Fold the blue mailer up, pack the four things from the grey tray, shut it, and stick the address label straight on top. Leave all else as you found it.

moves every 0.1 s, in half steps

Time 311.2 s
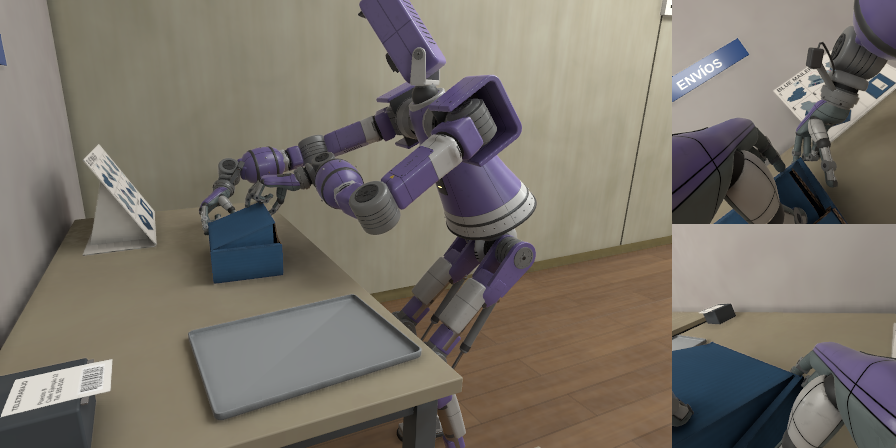C517 R417596552546570446424500435068t515488623i517599625m507544575r490540566e479552624 L443582553451587492586550513031t517483624i515420625m506455579r490460566e520566491

L509498500505500464500t499499499
L511498504505500464500m500502497
Ri500495501 L513502505505500464500t498501500m500503496
Ri500497501 L514512507506500466500t499503501m500501495
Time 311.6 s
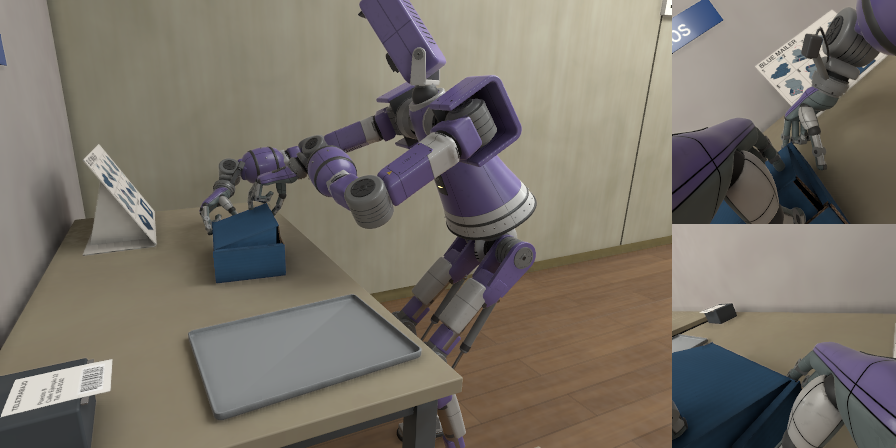C517 R418596552546570446424500435065t515488623i518593627m507544575r490540566e479552624 L446582554471596495594530514030t516482624i515419625m506456577r490460566e517564494

Ri499498500 L514524507504500471500t499503501i501502501m500500497e492496511
Ri499500500 L514536507503500479500i501504501e498502505
Ri498510498 L509540505501500488500
Ri498513497 L504528503i501505500
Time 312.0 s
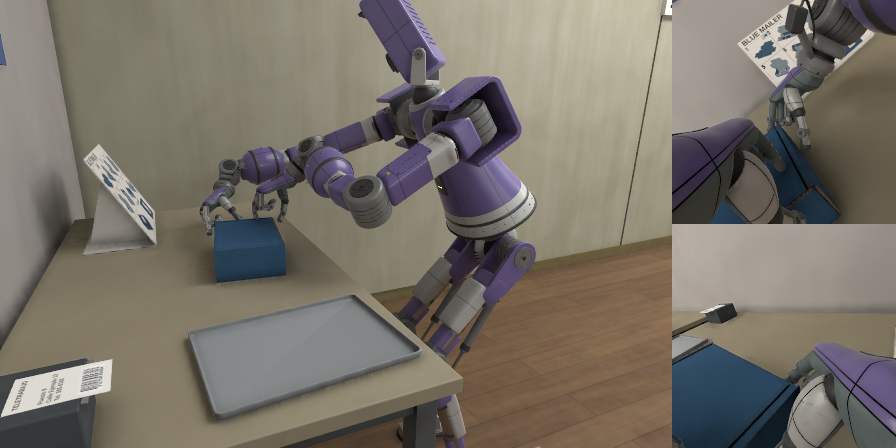C517 R418596552546570446424500435066t515488623i517595627m507544575r490540566e479552625 L449588555485599497598515515033t515485625i515419626m506456574r490460566e516564495

Ri499510497 L500512500501500497500
Li501504500
hold
Li501505499
hold
hold
Li501506500
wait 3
Li501507500
hold
hold
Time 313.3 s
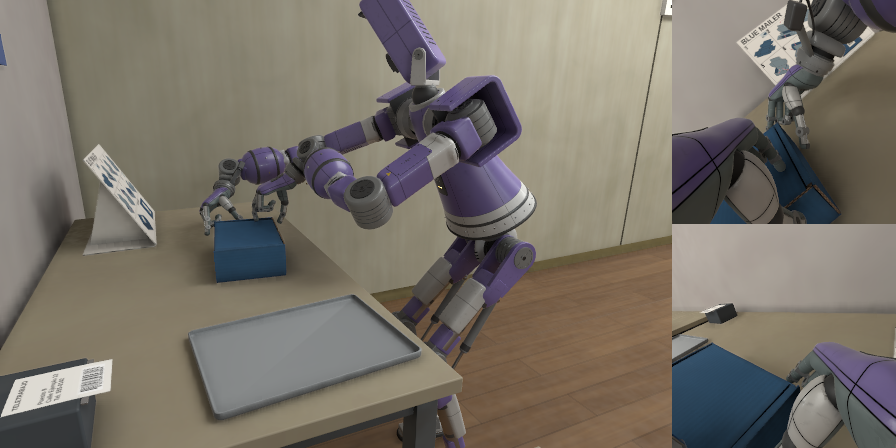C517 R418596552546570446424500435069t515488623i516601625m507544575r490540566e479552624 L449589555486599498598515515033t515486625i515420625m506456574r490460566e516564495

L503506501
hold
Li501507499
Li501508499
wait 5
Li500506500
hold
hold
hold
Li501506500
hold
hold
hold
hold
Li501505500
Rt500504501i500499500 L502504499t500499500i501506500
R492496511t500509501i500495500 L501474497498500501500t500493500i500508500
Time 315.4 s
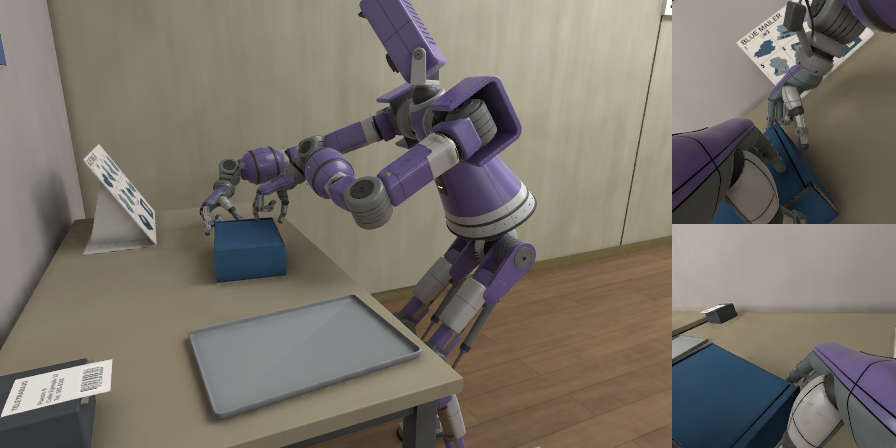C517 R418596553546570446424500435066t515490623i516599626m507544575r490540566e479552624 L449589555486599498598514515031t515485625i515422626m506456574r490460566e516565495

R482490522t500508501 L501432497496496506500t500492500
R479482530i499500499 L500412480497494512500t501489498i501509498m500500499r500500499
R481480531 L504428458497494512500t501479495i502519495m500500497r500500497
R484476532i500504498 L506454429497494512500t500499500i500502500m500500501r500500501e515482444
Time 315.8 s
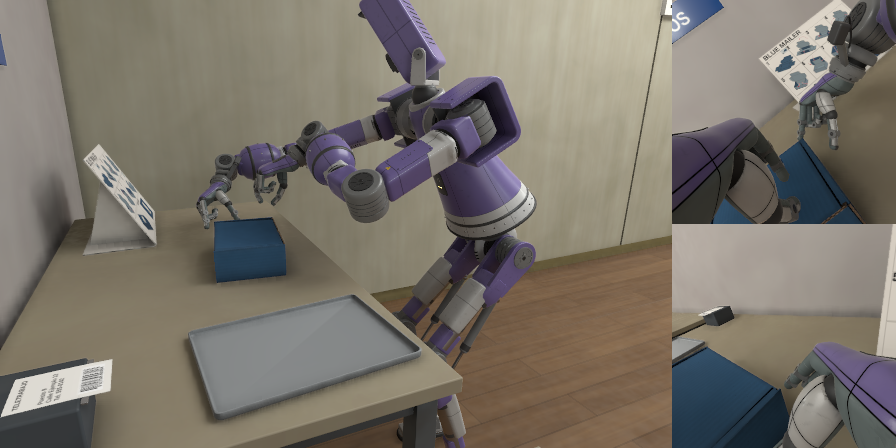C517 R413592559546570446424500435056t515497624i515593627m507544575r490540566e478550623 L450574549478597495596522518004t516467622i516440623m506457572r490460564e515560493

R488476530t499501500i500507498 L506476415496496511500t499501501i499499501m500500501r500500501e529488431
R494472529503496505500t500506501i500504499m500500499r500500499 L505490403494496512500t499508502i499492502r500500502e543496422
R501468526503492512500t500500501i500506498m499500500r500500499e501482539 L507496393495494513500e558500422
R510466522504490518500t500498500i500503498r499500500 L508498390497494512500e564498421
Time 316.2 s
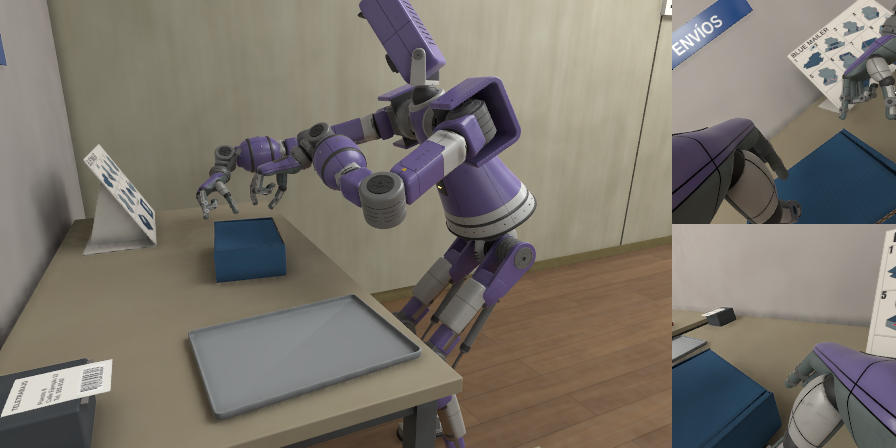C517 R412587564545573448426497433054t515500625i515594627m506544574r490540566e478546627 L450572531471595491593530520015t515474624i516433625m506457574r490460566e523559478

R514462520503488521500r500500501 L508498390497494512500e568494424
R518460520503488521500 L507500388494494512500e572492428
R522458518505488520500i500504498 L508500390494494512500e575488434
R526458521506488522500i500504498 L508498390497494512500e577484439
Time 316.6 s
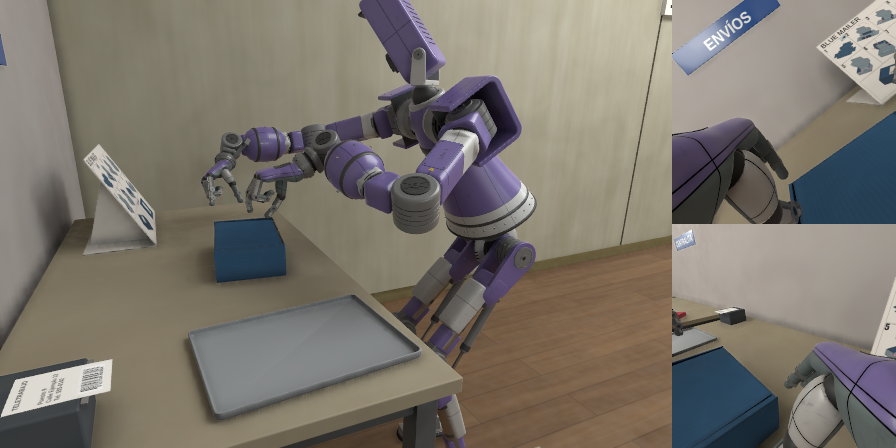C517 R416578569536581455434488426057t515497624i515593627m506544574r490540566e480543639 L452571506462592487589540523016t515475624i515432625m506457574r490460566e537557463

R531462523503488521500t500505501r500500499 L507500388497494512500e580482444
R534466524503488521500t500513502i500496501m501500497r500500497 L507500388495494513500e579480452
R535468523503488521500t500521501i500488501 L506498391495494513500
R535472523505488520500t501520500i501485501m500500497r500500497 L508500390497494512500
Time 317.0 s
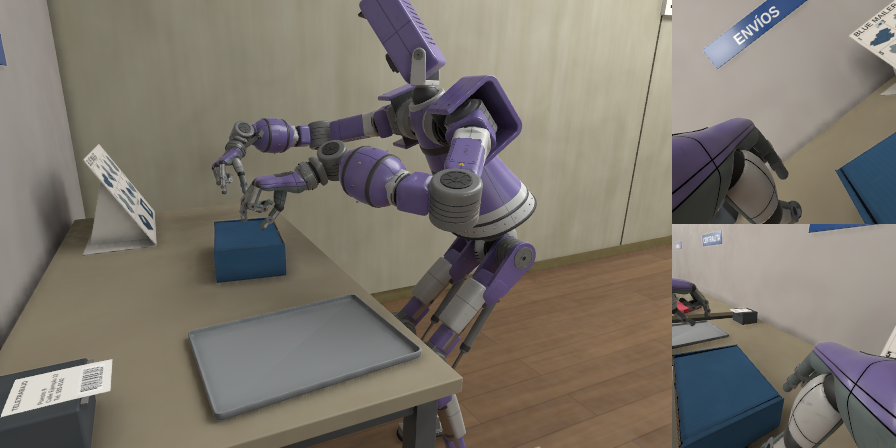C517 R423572574527588460443481420036t515513626i515584628m507544572r490540564e484541650 L453571483455588483584548526016t515475624i515432625m506457574r490460566e554553452

R535474523505488520500t501512499m500500497r500500497 L508498390497494512500
R538478524505486520500t500481499i500515497m500500503r500500503 L508500390495494513500
R542480527503486521500 L507500388495494513500e559470479
R542484527502488519500i499515497 L506498391497496512500
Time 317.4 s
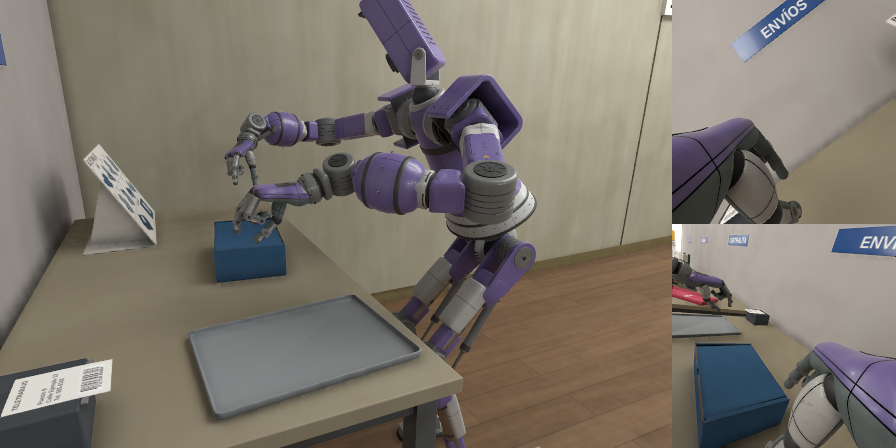C517 R430567579516592465453476415053t515500625i515594626m506544574r490540566e490539659 L454571460448583479578556528016t515475624i515432625m506457574r490460566e567548447

R542486529503488521500 L508498390496494511500
R544486528505488520500 L508498390497494512500
R546486527505488520500 L506500391495494513500
R546486527505488520500 L507500388495494513500
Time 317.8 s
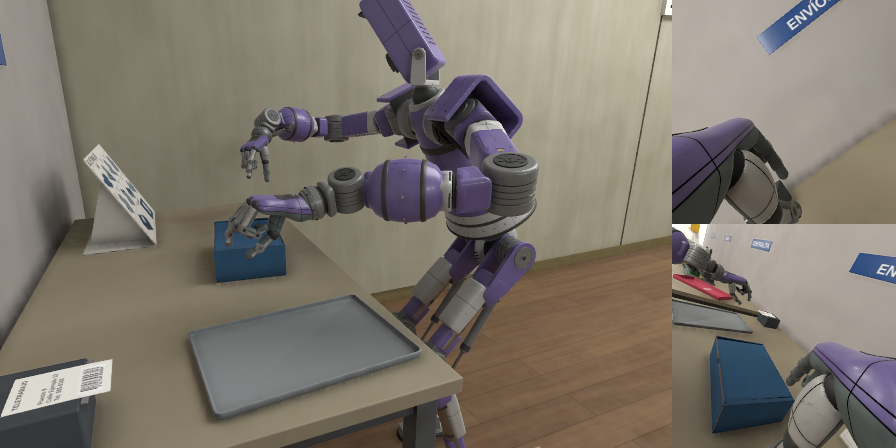C517 R439564585505595469464472411058t515497625i515597625m506544574r490540566e497537669 L455570437442577475572563529016t515475624i515432625m506457574r490460566e575544445

R544486528505488520500 L506500391495494513500
R544486528505488520500 L506498391497494512500
R544486528502488519500 L507500393496494511500e498504501
R532490520502490513500 L506500424497496508500
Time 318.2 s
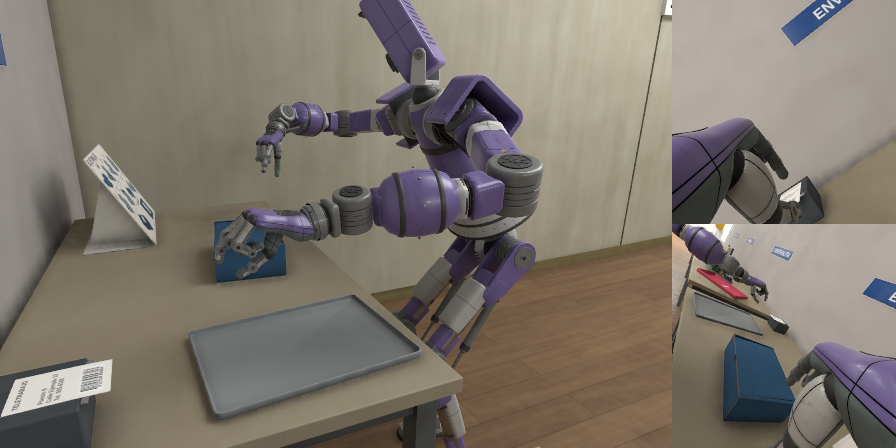C517 R448562591494596471476471408058t515497625i515597625m506544574r490540566e506533677 L456570414437572471565570530016t515475624i515432625m506457574r490460566e577544445

R515496508 L503500463
hold
hold
R498500501500500500500
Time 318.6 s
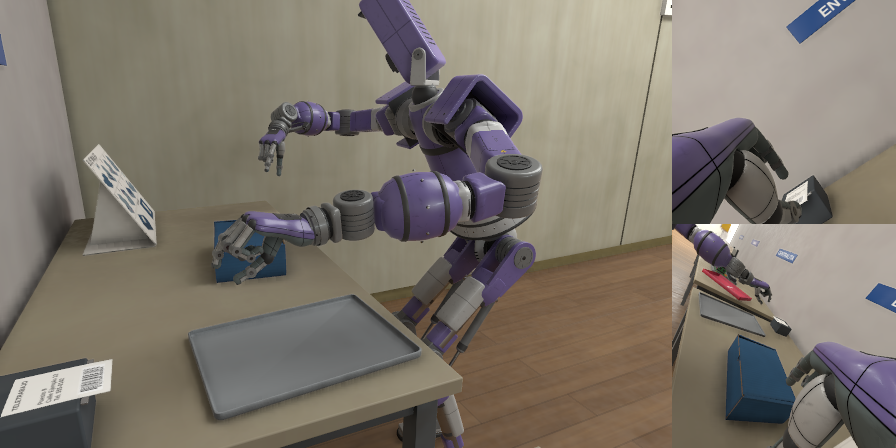C517 R449561591493596471477471407058t515497625i515597625m506544574r490540566e508532678 L456570412436571470565570530016t515475624i515432625m506457574r490460566e576545445

R500500500
B501501500
L500500500 B507505500
B516513500
B526521499
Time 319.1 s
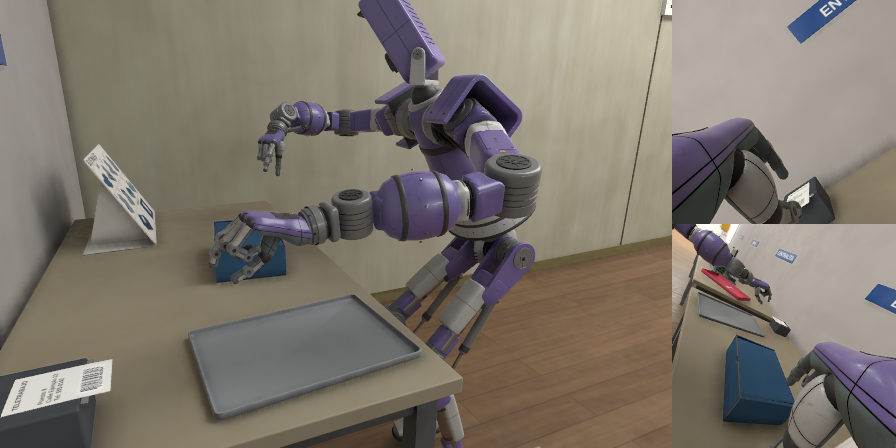C517 R447561589493595471477470407058t515497625i515597625m506544574r490540566e506532675 L455569410436571470564571530016t515475624i515432625m506457574r490460566e574545443

B534527499
B539531498
B541533498
B541533498
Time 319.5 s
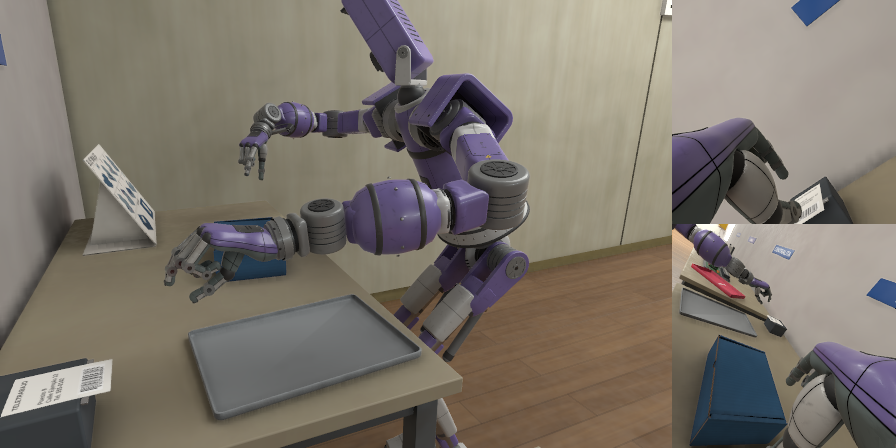C517 R435561573493596471477470407058t515497625i515597625m506544574r490540566e495532659 L442570394436571471565570529016t515475624i515432625m506457574r490460566e562545427

B538531499
B533526499
B525520499
B515512500
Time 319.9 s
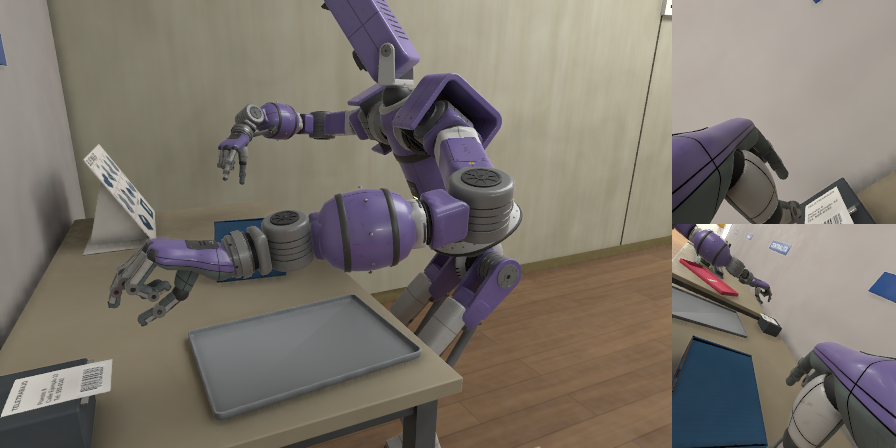C517 R426561559493596472477471407058t515497625i515597625m506544574r490540566e485532645 L432570381436571471565570529016t515475624i515432625m506457574r490460566e552545412

hold
hold
hold
hold
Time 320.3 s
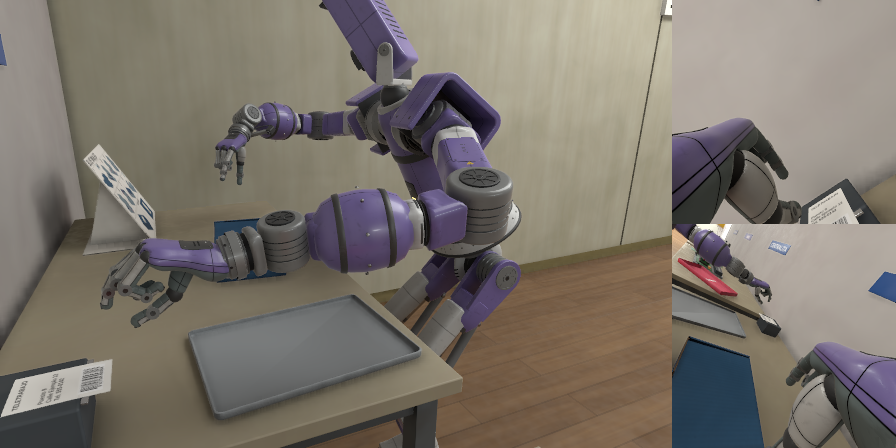C517 R424561558493596471477470407058t515497625i515597625m506544574r490540566e484532644 L431569379436571471565570529016t515475624i515432625m506457574r490460566e551545411

hold
hold
hold
L499520507493502514500
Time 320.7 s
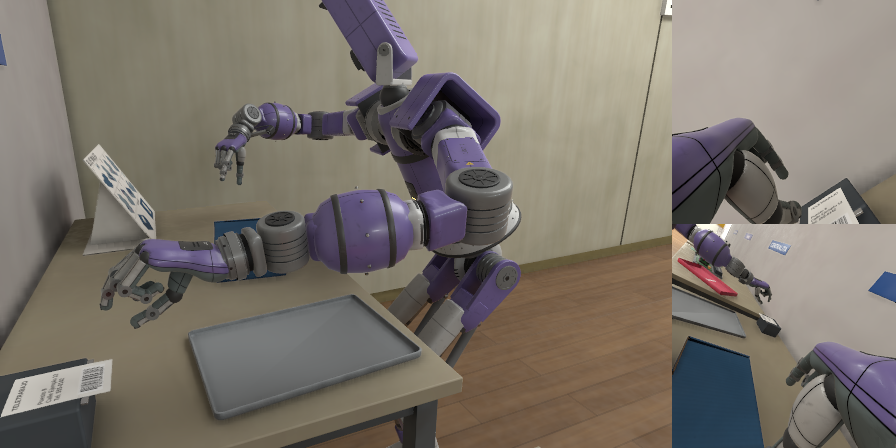C517 R424561557493596471477471407058t515497625i515597625m506544574r490540566e484532644 L431570378436571471565570529016t515475624i515432625m506457574r490460566e551545411

L499542512488502526500
L504558509487500528500
L504544503489500528500
L508546498490498525500
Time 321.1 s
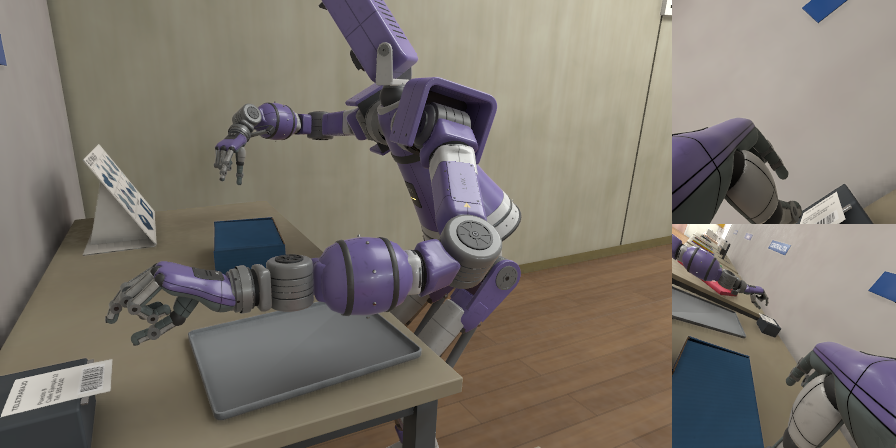C517 R424561557493596471477471407058t515497625i515597625m506544574r490540566e484532644 L430577380424555467551583522016t515475624i515432625m506457574r490460566e550571423

L512550497489498523500
L511562499489498523500
L499558503491498522500
L484540499493498517500
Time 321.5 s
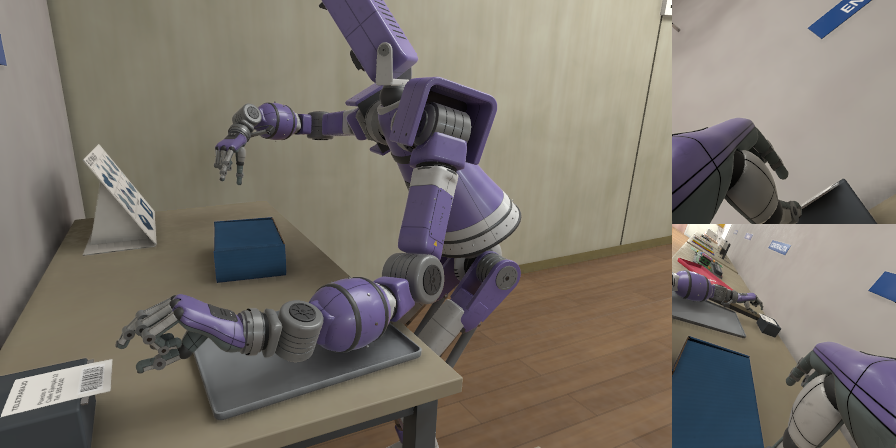C517 R424561557493596471477471407058t515497625i515597625m506544574r490540566e484532643 L431587380416540463537592516016t515475624i515432625m506457574r490460566e533591451

L477526493494498512500
L502502499500500500500
hold
L500502500
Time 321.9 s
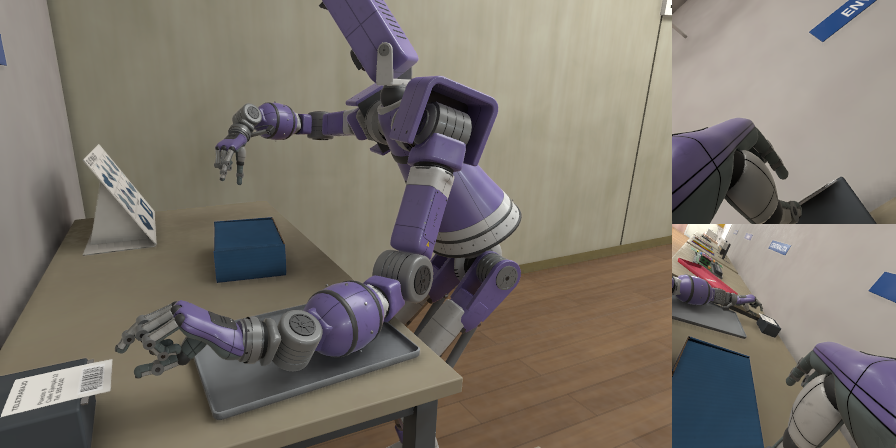C517 R424561557493596471477471407058t515497625i515597625m506544574r490540566e484532644 L431588380416538462535592515016t515475624i515432625m506457574r490460566e531591453

hold
hold
L496494500507500486500
L493488503511500477500
L498484501507498483500
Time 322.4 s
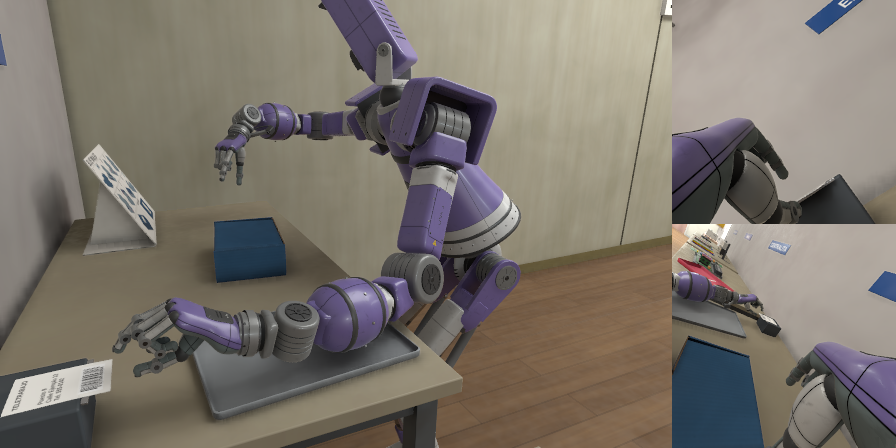C517 R424561557493596471477471407058t515497625i515597625m506544574r490540566e484532644 L430587380419546464542589519016t515475624i515432625m506457574r490460566e537589446

hold
hold
hold
hold
